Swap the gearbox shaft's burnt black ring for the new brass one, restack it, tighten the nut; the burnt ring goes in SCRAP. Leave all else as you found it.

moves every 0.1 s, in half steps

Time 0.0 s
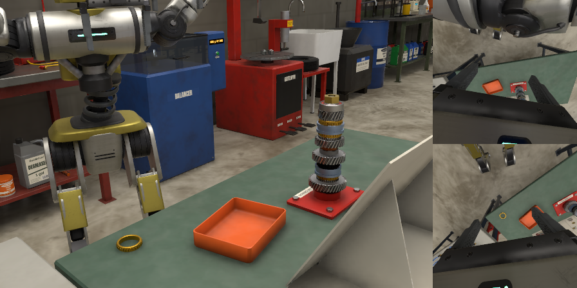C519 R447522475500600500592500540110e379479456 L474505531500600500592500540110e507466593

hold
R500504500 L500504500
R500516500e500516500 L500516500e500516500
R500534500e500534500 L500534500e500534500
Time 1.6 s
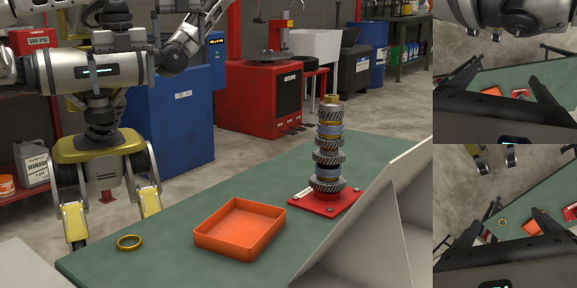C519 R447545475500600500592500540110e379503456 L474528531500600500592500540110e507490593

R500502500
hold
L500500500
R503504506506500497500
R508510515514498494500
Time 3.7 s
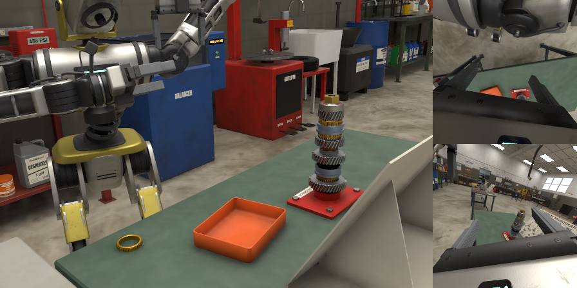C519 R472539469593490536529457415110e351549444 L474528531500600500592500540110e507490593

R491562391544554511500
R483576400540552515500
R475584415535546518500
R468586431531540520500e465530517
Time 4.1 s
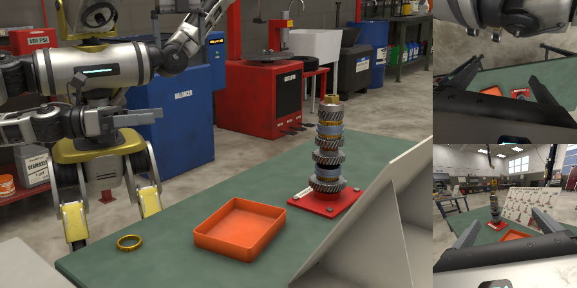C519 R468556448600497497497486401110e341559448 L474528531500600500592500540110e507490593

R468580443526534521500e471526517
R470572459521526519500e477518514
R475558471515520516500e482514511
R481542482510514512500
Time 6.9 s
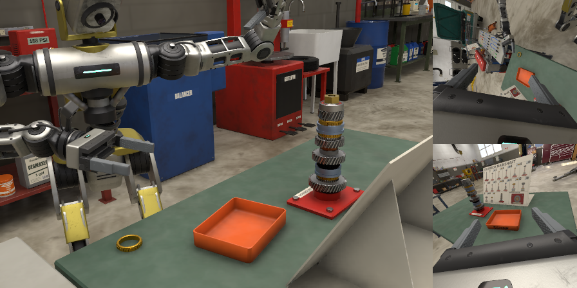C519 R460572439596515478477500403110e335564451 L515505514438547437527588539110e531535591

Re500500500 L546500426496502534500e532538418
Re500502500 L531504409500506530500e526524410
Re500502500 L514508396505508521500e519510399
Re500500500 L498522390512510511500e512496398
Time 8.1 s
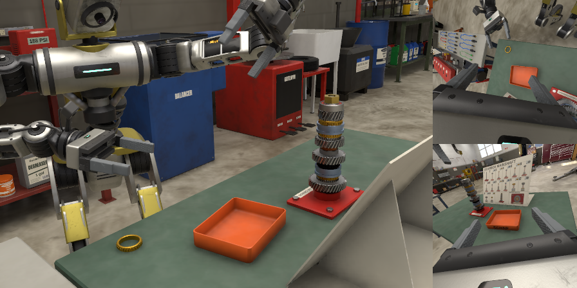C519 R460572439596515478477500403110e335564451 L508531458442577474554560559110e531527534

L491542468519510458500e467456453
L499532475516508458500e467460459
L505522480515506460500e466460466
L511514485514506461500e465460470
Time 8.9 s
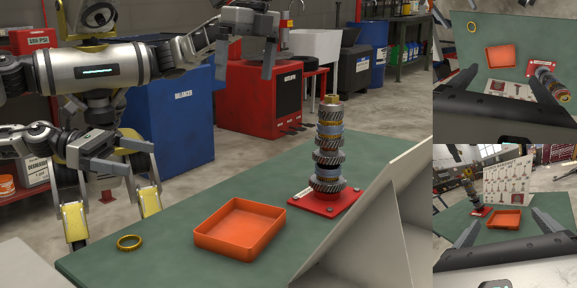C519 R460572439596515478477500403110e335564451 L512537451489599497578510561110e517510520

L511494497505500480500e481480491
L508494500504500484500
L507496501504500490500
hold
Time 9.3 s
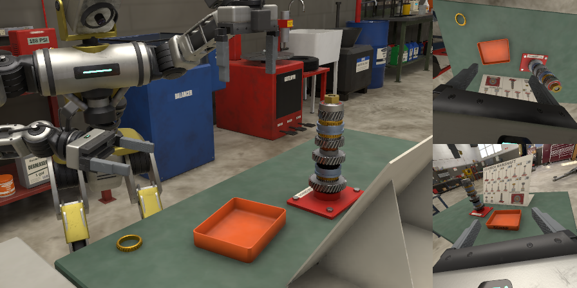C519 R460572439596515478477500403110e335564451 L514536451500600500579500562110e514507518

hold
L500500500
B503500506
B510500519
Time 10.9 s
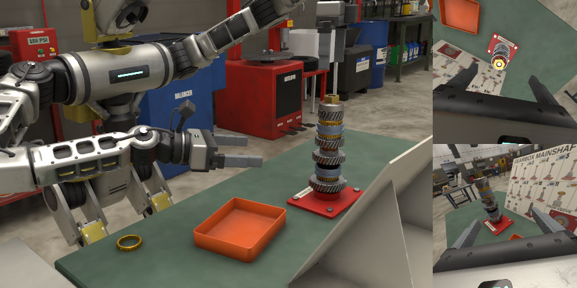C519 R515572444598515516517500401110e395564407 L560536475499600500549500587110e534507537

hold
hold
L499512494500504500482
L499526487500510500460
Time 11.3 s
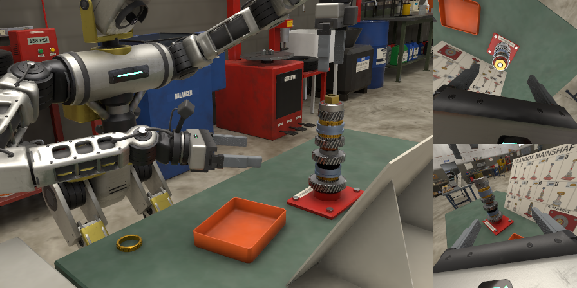C519 R515572444598515516516500401110e395564407 L560538474499600500551500586089e534507537

L499538483500518500461
L499546483500522500479
L499552487500524500500
L498552490500524500500
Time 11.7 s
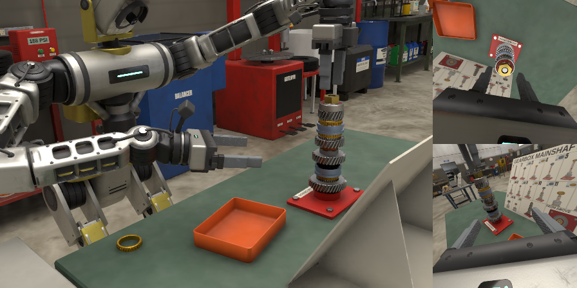C519 R515572444598515516516500401110e395564407 L560548471499600500565500576053e536512536

L499544494500516500500
L501532497500508500500
L500518500
hold
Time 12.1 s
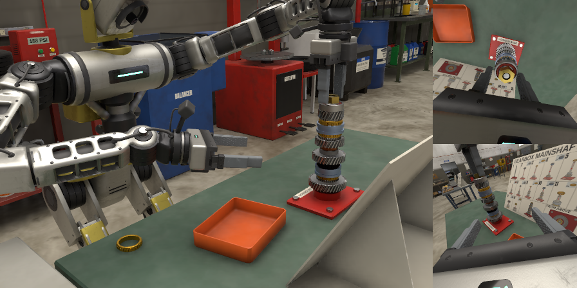C519 R515572444598515516516500401110e395564407 L560554470499600500569500572053e538515537

L500500500
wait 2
L501498502
L504498503500500500469
hold
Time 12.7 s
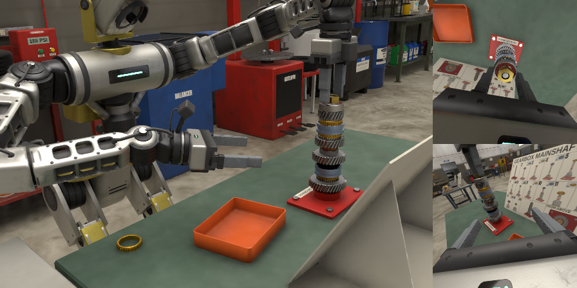C519 R515572444598515516516500401110e395564407 L560554471499600500569500572032e538515537

hold
hold
L499502498498492501500
L499502498500454500500
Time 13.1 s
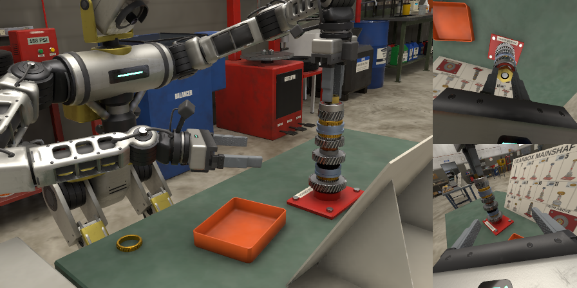C519 R515572444598515516516500401110e395564407 L560554471500600500564500577029e538515538

L499502498500412500490
L499500498500394500500
L499500498501390502500e495490503
L499500498501390502500
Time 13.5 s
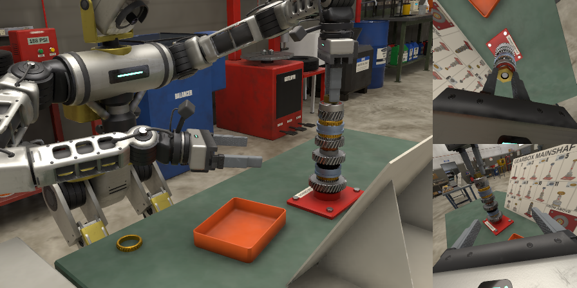C519 R515572444598515516516500401110e395564407 L560554471500600500490500600029e538514538

L499500498501390502500
L499500498501392502500
L499500498501392502500e495488498
L499500498501392502500
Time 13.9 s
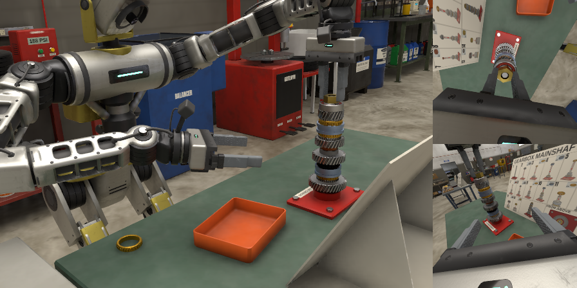C519 R515572444598515516516500401110e395564407 L560554471500600500420500560029e537512538

L499500498501390502500
L499500498501390502500
L499500498501392502500
L499500498501392502500
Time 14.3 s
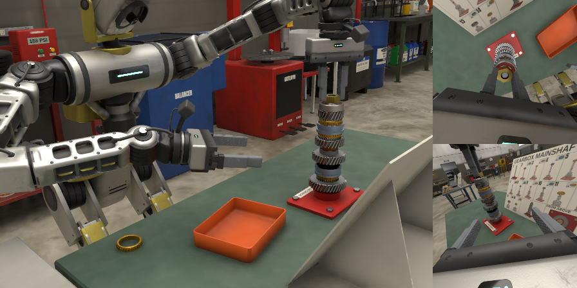C519 R515572444598515516516500401110e395564407 L560554471500600500402500481029e536510538

L499500498499390503500e493486499
L499500498499390503500
L499500498499392503500
L499500498499392503500
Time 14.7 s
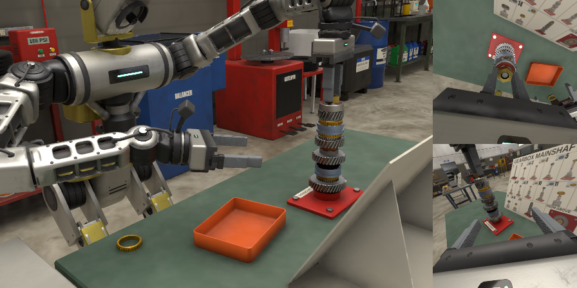C519 R515572444598515516516500401110e395564407 L560554471501600500448500415029e535507538

L499500498499392503500
L499502498499390503500
L499502498499390503500e490486498
L499502498499392503500
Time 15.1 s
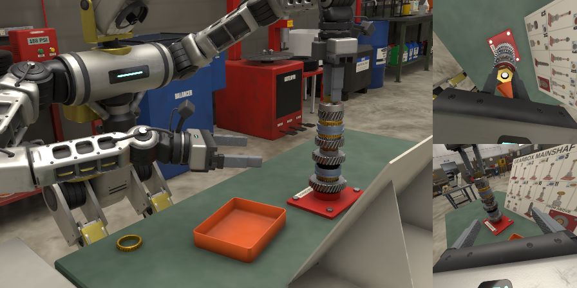C519 R515572444598515516516500401110e395564407 L560554471500600500528500404029e533505537

L499502498499392503500
L499502498499392503500e500498500
L499502498499392503500
L499502498499390503500
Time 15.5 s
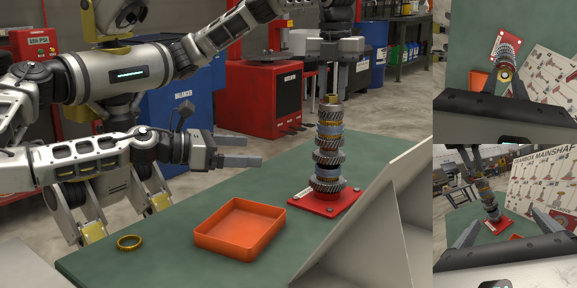C519 R515572444598515516516500401110e395564407 L560554471500600500590500456029e532503537

L499502498501398502500
L499502498500438500500
L499502498498478501500
hold
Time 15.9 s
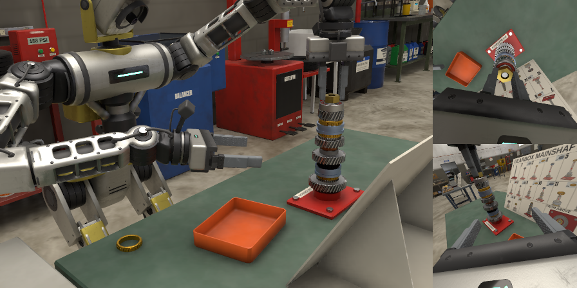C519 R515572444598515516516500401110e395564407 L560554471500600500600500494029e531502537

hold
L499502498498502501514
hold
hold
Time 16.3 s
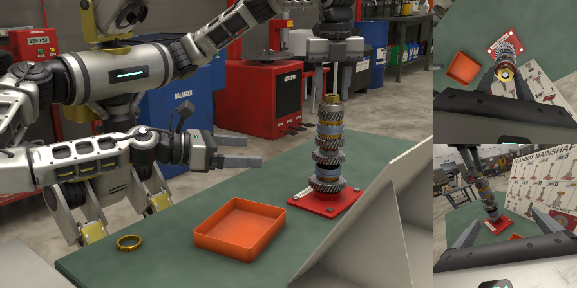C519 R515572444598515516516500401110e395564407 L560554471500600500600500493043e531502537

hold
L500498500500508500500
L500498500500546500500
L500500500500584500500
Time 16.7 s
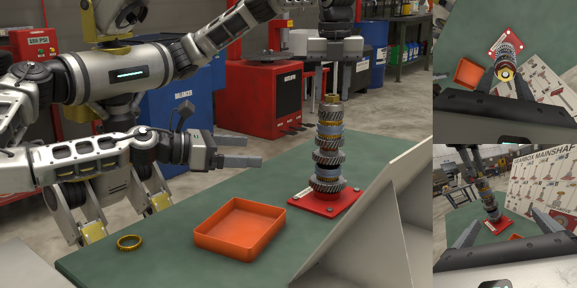C519 R515572444598515516516500401110e395564407 L560554471499600499595500469043e531502537

L501502502500602500500
L501500502500606500500
L500500500499604498500
L500500500499604498500
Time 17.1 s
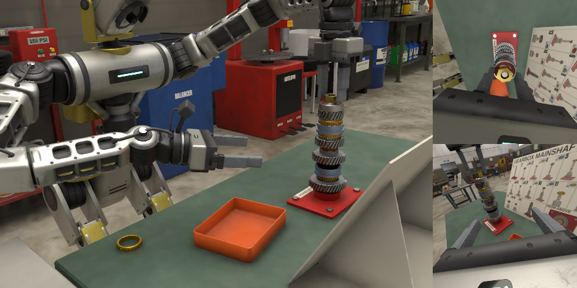C519 R515572444598515516516500401110e395564407 L560554471500600500545500411043e533506537

L500500500500606500500
L500500500500606500500
L500500500497604499500
L500500500497604499500e505506502
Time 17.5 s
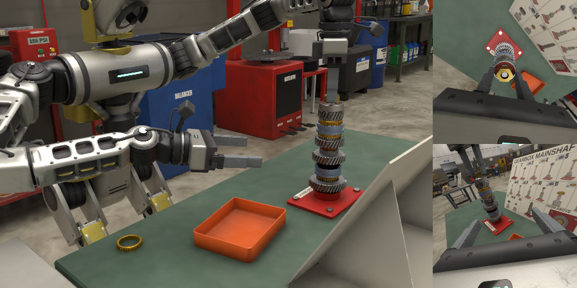C519 R515572444598515516516500401110e395564407 L560554471499600499466499406043e535508538

L500502500500606500500
L500500500500606500500
L500500500499606498500
L500500500499604498500
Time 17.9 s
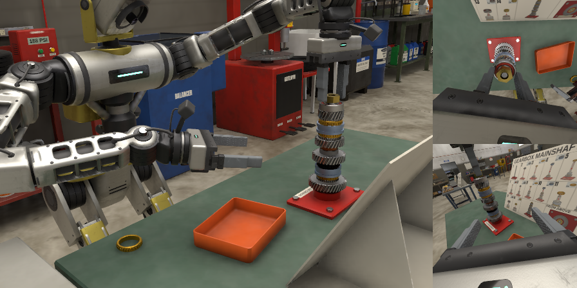C519 R515572444598515516516500401110e395564407 L560554471500600500409500459043e536510538

L500500500500604500500
L500500500500606500500e502504499
L500500500500606500500
L500500500498604501500
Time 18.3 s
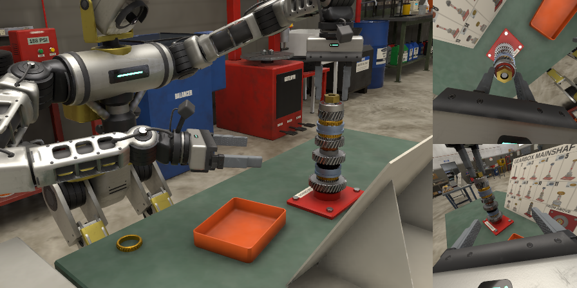C519 R515572444598515516516500401110e395564407 L560554471500600500407500538043e537512538

L500502500498604501500
L500500500499606498500
L500500500499606498500
L500500500500606500500
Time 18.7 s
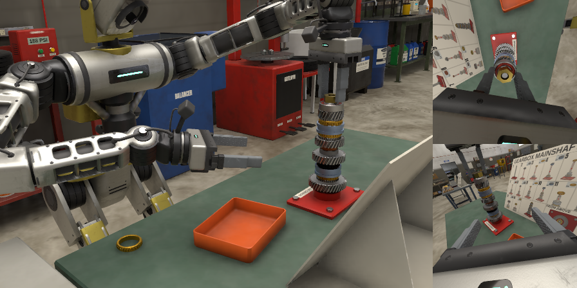C519 R515572444598515516516500401110e395564407 L560554471500600500463500593043e538514538

L500500500500604500500e499502498
L500500500500604500500
L500498500500606500500
L500500500500598500500
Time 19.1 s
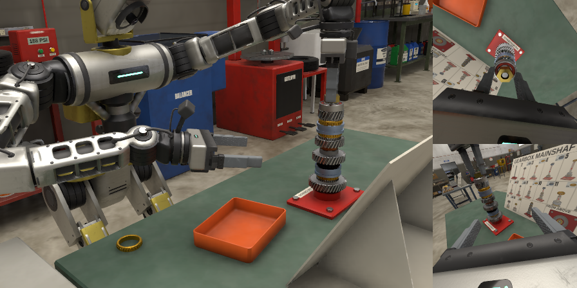C519 R515572444598515516516500401110e395564407 L560554471499600500541500591043e538515537

L500502500500560500500
L500500500500522500500
hold
hold
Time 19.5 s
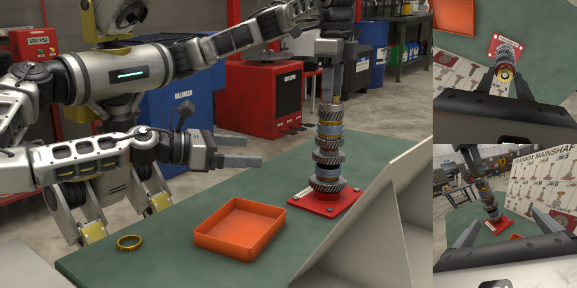C519 R515572444598515516516500401110e395564407 L560554471499600500557500582043e538516537

L499500498500498500479
hold
L500500500
hold
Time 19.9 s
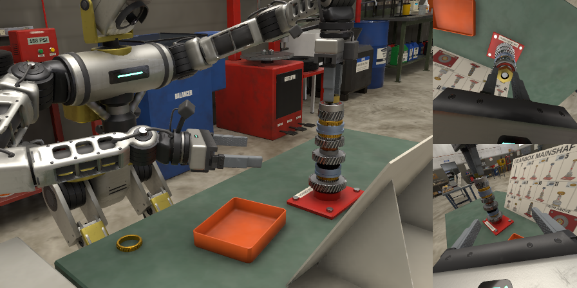C519 R515572444598515516516500401110e395564407 L560554471500600500556500583029e538516537

L499500498498492501500
L500500500498456501500
L502500499500416500490
L502500499500398500500e496488502
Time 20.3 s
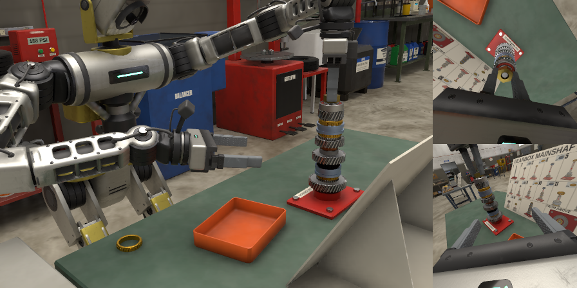C519 R515572444598515516516500401110e395564407 L560554471500600500516500599029e538516537

L502500499500394500500
L502500499500394500500
L502500499500394500500
L502500499501394502500
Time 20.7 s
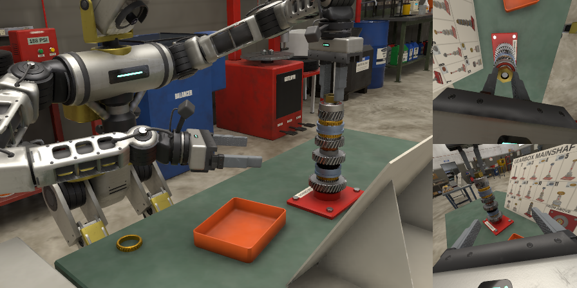C519 R515572444598515516516500401110e395564407 L560554471500600500440500580029e538514538

L502500499501394502500
L502500499501394502500
L502500499501394502500e495486498
L502500499501394502500
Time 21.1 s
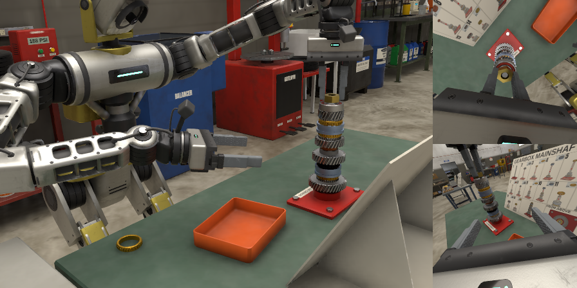C519 R515572444598515516516500401110e395564407 L560554471500600499401500512029e537512538

L502500499501394502500
L502500499501394502500
L502500499501394502500
L502500499501394502500
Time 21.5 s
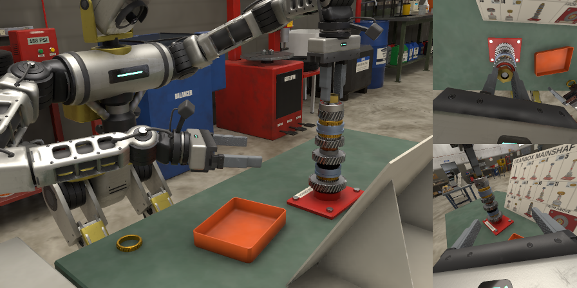C519 R515572444598515516516500401110e395564407 L560554471500600500423500436029e536510538

L502500499501394502500
L502500499499394503500e492486497
L502500499499394503500
L502500499501394502500
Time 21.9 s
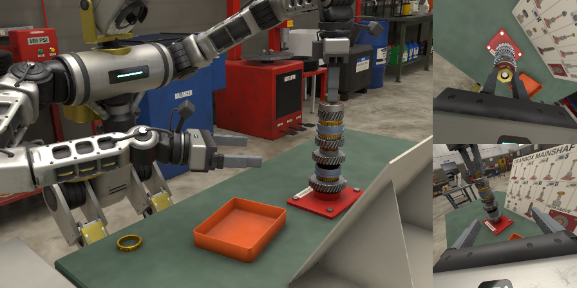C519 R515572444598515516516500401110e395564407 L560554471500600500493500400029e535508538

L501500497501394502500
L501500497499394503500
L502500499499394503500
L502500499501394502500
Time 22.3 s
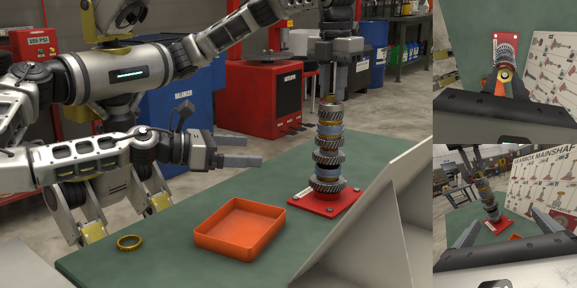C519 R515572444598515516516500401110e395564407 L560553471500600500567500426029e533506537

L502500499501396502500e489484496
L501500497501396502500
L501500497501402502500
L502500499499438503500
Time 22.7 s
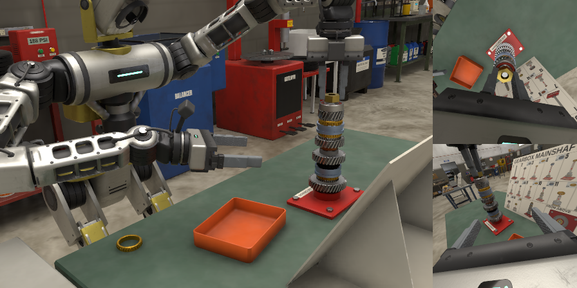C519 R515572444598515516516500401110e395564407 L560553471500600500599500490029e531502537

hold
hold
hold
L501500497500500500514
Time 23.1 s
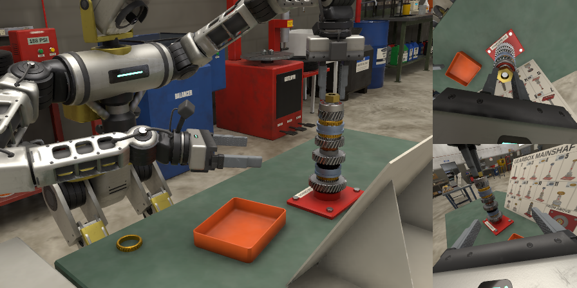C519 R515572444598515516516500401110e395564407 L560553471500600500600500494032e531502537

hold
L500500500499500503500
hold
L501502502500524500500
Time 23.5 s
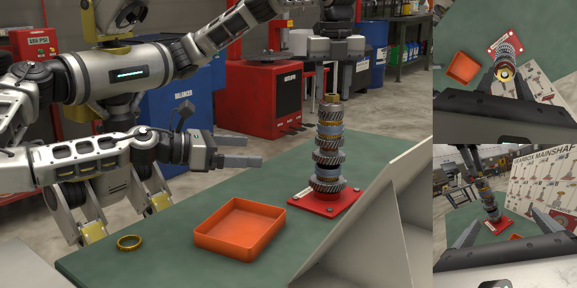C519 R515572444598515516516500401110e395564407 L561553471500600500600500492043e531502537

L500502500500568500500
L500500500500596500500
L501500502500604500500
L500500500500606500500
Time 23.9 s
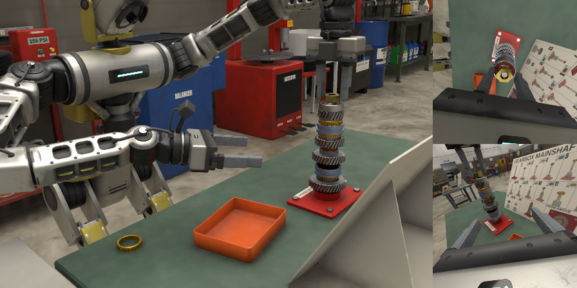C519 R515572444598515516516500401110e395564407 L561554471499600500570501428043e533505537

L500500500497606499500
L500500500497604499500
L500500500500604500500
L499500498500606500500e501504497
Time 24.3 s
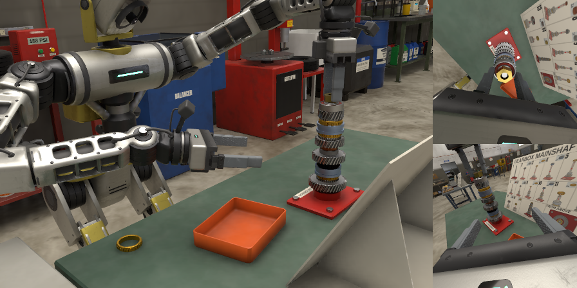C519 R515572444598515516516500401110e395564407 L561553471499600500497500400043e535508538

L500500500499606498500
L500500500499604498500
L500502500500604500500
L500500500500606500500
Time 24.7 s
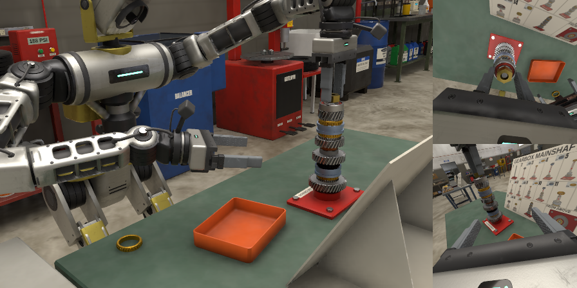C519 R515572444598515516516500401110e395564407 L561554471499600500426500433043e536509537

L500498500497606499500
L500500500498604501500
L500500500500604500500
L500500500499606498500
